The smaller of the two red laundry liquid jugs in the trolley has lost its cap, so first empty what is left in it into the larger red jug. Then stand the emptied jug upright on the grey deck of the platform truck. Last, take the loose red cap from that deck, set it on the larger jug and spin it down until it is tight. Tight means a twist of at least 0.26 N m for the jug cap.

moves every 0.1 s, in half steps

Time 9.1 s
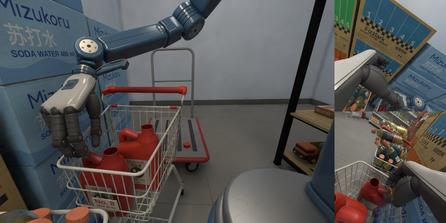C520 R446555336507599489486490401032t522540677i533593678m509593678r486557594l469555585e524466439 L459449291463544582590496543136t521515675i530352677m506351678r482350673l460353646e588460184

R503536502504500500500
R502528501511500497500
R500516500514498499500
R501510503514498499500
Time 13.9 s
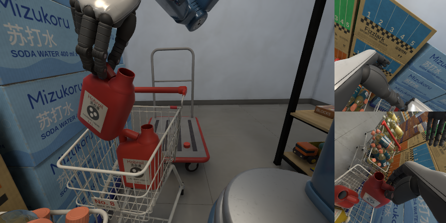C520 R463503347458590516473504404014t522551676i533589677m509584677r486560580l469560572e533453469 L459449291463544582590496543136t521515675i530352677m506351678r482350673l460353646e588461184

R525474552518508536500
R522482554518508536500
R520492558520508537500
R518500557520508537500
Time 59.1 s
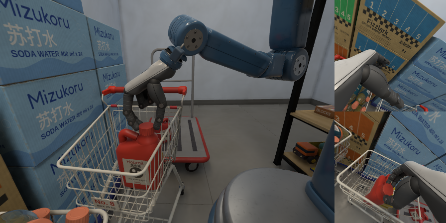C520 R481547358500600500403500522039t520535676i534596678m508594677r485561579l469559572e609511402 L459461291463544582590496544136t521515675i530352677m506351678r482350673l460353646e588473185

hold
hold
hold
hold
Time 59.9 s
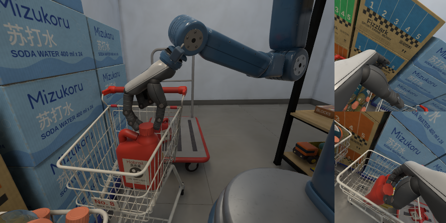C520 R481547358500600500403500522039t520535676i534596678m508594677r485561579l469559572e609511402 L459461291463544582590496544136t521515675i530352677m506351678r482350673l460353646e588473185

hold
hold
hold
hold
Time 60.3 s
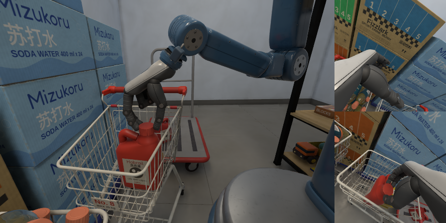C520 R481547358500600500402500522039t521535676i534596678m508594677r485561579l469559572e609511402 L459461291463544582590496544136t521515675i530352677m506351678r482350673l460353646e588473185

R502500501t504520495i498489497m500493497
R502502501t500502500i500499500m500499500e492500514
Rt500499500i500501500m500501500l500500501e488500521
Rl500500501
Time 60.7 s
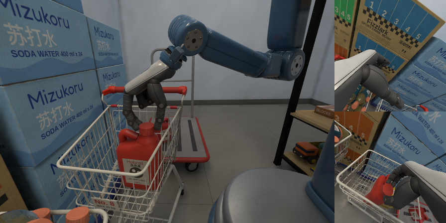C520 R481547358500600501403500522043t520533676i534597678m508596677r485561579l468559572e608511404 L459461291463544582590496544136t521515675i530352677m506351678r482350673l460353646e588473185

Rt501500500i500501500m500501500l501500500
Ri500501500m500501500l501500500
Rt500496500i500504500m500504500
Rt500495500i500507500m500508500r500498506l501497504
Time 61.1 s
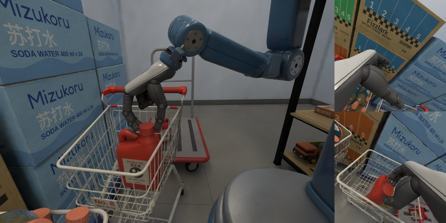C520 R482548358500600501403500522047t521531677i534600678m508598677r485561579l469559572e608511405 L459461291463544582590496544136t521515675i530352677m506351678r482350673l460353646e588473185

Rt500496500i500505500r500498505l501496505
Rt501499500r500497510l500499506
Rm501501500l501499504
Rt500501500i500499500r500500505e489500515
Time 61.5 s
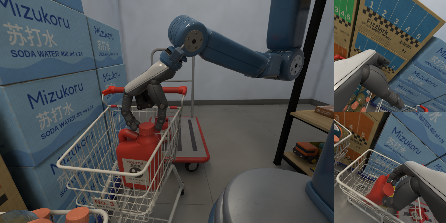C520 R482548358500600500403500522055t521528676i534604678m509604677r485557589l469556579e608511405 L459461291463544582590496543136t521515675i530352677m506351678r482350673l460353646e588473185

R499498502500486500500t500501500r500500503l501500502e482498547
R499498502500458500500r500500503l501500502
R500498504498430499500r500500503l501500502e468486618
R500498504497412498500r500500503l501500502
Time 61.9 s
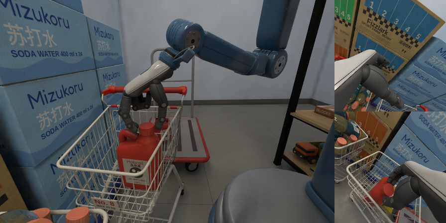C520 R481548357500600502401501489053t521529676i534603678m509604677r486557593l470556582e603510419 L459461291463544582590496543136t521515675i530352677m506351678r482350673l460353646e588473185

R498494503496406500500l500500503
R497494505496406500500
R498494503495406497500
R498494503495406497500l501500501
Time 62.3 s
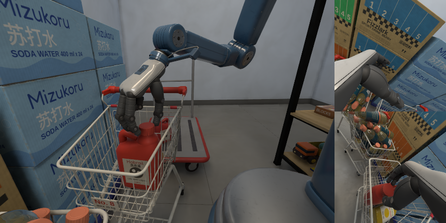C520 R481548357500600503428502430053t521529676i534603678m509604677r486557594l469556584e586500449 L459461291462544582590496544136t521515675i530352677m506351678r482350673l460353646e588473185

R498494503493406496500
R500494504493406496500e388436565
R498494503493406496500
R499494502494406494500
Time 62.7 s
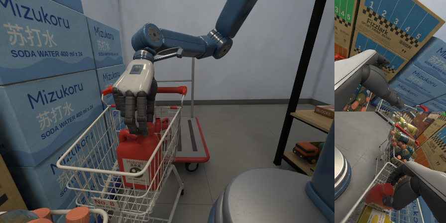C520 R481548357499600502486502401053t521529676i534603678m509604677r486557594l470556585e564488463 L459461291463544582590496544136t521515675i530352677m506351678r482350673l460353646e588473185

R499494502496402495500e390466482
R501494498496396495500
R501496498498400496500
R499494497499410495500
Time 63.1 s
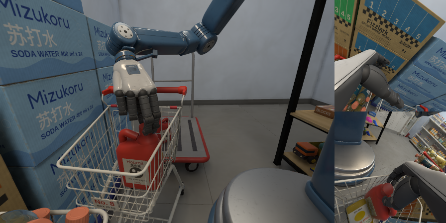C520 R481548357498600500553501415053t521529676i534603678m509604677r486557594l470556585e543481458 L459461291463544582590496544136t521515675i530352677m506351678r482350673l460353646e588473185

R500496500500440496500
R500496500500472496500
hold
Ri500499500
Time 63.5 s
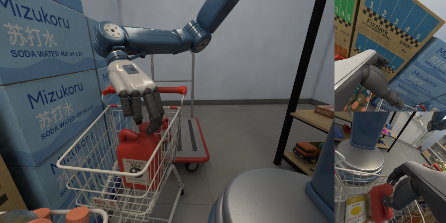C520 R481548357500600500568500427053t521529676i534603678m509604677r486557594l470556585e535479453 L459461291463544582590496543136t521515675i530352677m506351678r482350673l460353646e588473185

Rt500504500i500495500m500497500
Rt500507500i500492500m500493500
Rt500510500i500498500m500490500
Rt500499500i499498499m500501500
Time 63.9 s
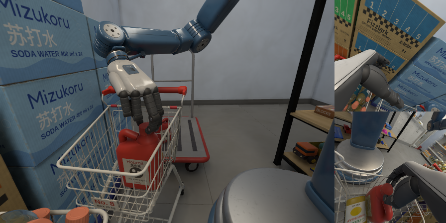C520 R482548357501600500568500427043t521535677i534601679m509599678r486557594l470556585e535479453 L459461291463544582590496544136t521515675i530352677m506351678r482350673l460353646e588473185

Rt501507498i499494498m499498498r500500497l500500498
Rt502520494i498487497m499492496r500500496l501500496
Rt503533490i498481496m499485495r500500496
Rr500500496l501501496
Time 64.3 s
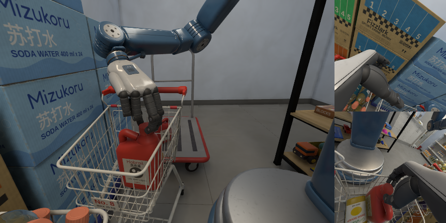C520 R481548357501600500568500427040t522538675i534600678m508598676r486557590l470556581e535479453 L459461291463544582590496544136t521515675i530352677m506351678r482350673l460353646e588473185

Rt503531491i498479495m500485496r500500496l501501496
Rr500500496
Rr500501496l500501497
Rt503532490r500501496l500501497
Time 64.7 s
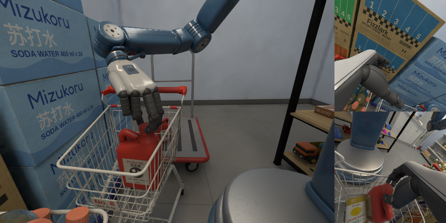C520 R481548357501600500568500427039t522537676i535599678m509597677r486557586l470557577e535479453 L459461291463544582590496544136t521515675i530352677m506351678r482350673l460353646e588473185

hold
Rr500501496l500501497
hold
hold
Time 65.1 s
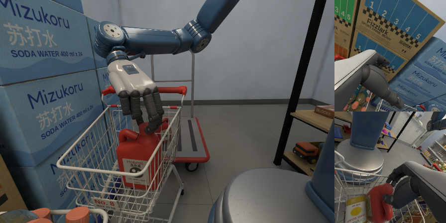C520 R481548357501600500568500427039t522537676i535599678m509598677r486558581l469559573e535479453 L459461291463544582590496544136t521515675i530352677m506351678r482350673l460353646e588473185

Rr499502498l500501499
R501502503501512503500
R501506503501534503500
R501508503501554503500
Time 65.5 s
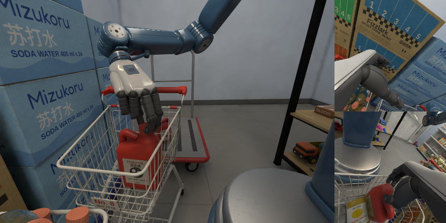C520 R481548357500600501557500418039t521538676i535599678m509598677r486560580l469560572e538480455 L459461291463544582590496543136t521515675i530352677m506351678r482350673l460353646e588473185

R501510503502564501500
R500510504501568503500
R501510503501570503500
R501508503501570503500
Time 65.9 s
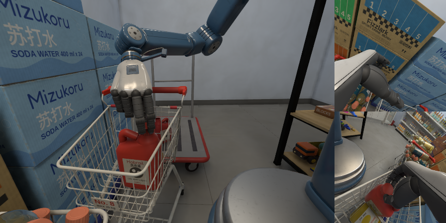C520 R481548357501600501513500401039t521537676i535598678m509597677r485560580l469560572e550483461 L459461291463544582590496543136t521515675i530352677m506351678r482350673l460353646e588473185

R501508503501570503500
R501508503501570505500
R501508503501570505500
R500508500502570504500
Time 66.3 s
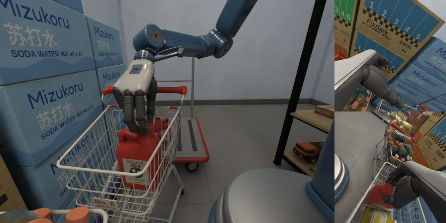C520 R482548357501600500465500406039t522537676i535598678m509597677r485560580l469560572e564487464 L459461291463544582590496543136t521515675i530352677m506351678r482350673l460353646e588473185

R500508500502570504500
R500508500502570504500t504533490i496481495m499488496r500501499
R502508501502570504500
R502508501502570504500
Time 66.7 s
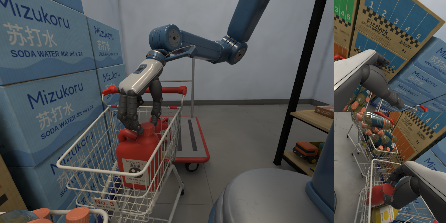C520 R482548357501600499426500433039t522536676i534598678m509596676r486561580l469560572e580495457 L459461291463544582590496543136t521515675i530352677m506351678r482350673l460353646e588473185

R502508501503568502500
R500508500503564502500
R500508500505552503500
R501506503505540503500
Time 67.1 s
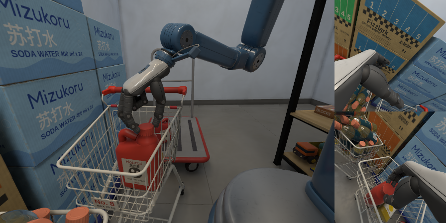C520 R481547357500600499405500467039t519537676i534597678m508597676r486561580l469560572e593504441 L459461291463544582590496543136t521515675i530352677m506351678r482350673l460353646e588473185

R501506503504522500500
R501508505
R502508504
R502506504502502501500t508533489
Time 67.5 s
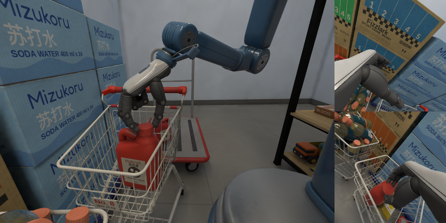C520 R481547357500600500404500473039t519537676i534597678m508597676r486561580l469560572e596506436 L459461291463544582590496543136t521515675i530352677m506351678r482350673l460353646e588473185

hold
hold
hold
hold
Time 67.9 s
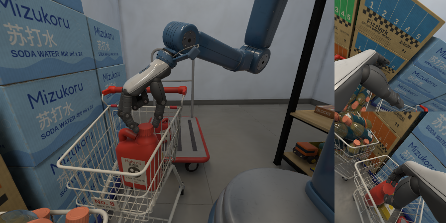C520 R481547357500600500404500474039t519537676i534598678m508597676r486561580l469560572e596506436 L459461291463544582590496543136t521515675i530352677m506351678r482350673l460353646e588473185

hold
hold
hold
hold
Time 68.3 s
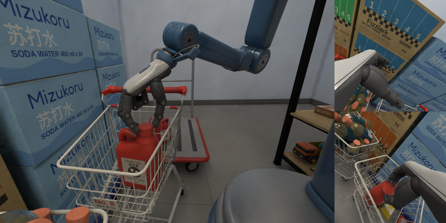C520 R481547357500600500404500474039t519537676i534598678m508597676r486561580l469560572e596506436 L459461291463544582590496543136t521515675i530352677m506351678r482350673l460353646e588473185

R502508504
Rt509533490i496481495
hold
hold
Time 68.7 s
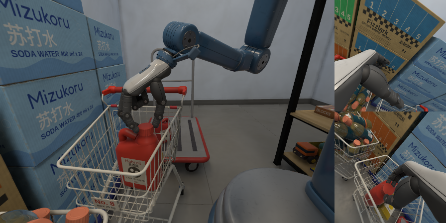C520 R481547357499600500404500473039t520537676i534598678m508597676r486561580l469560572e596506436 L459461291463544582590496543136t521515675i530352677m506351678r482350673l460353646e588473185

hold
hold
hold
hold
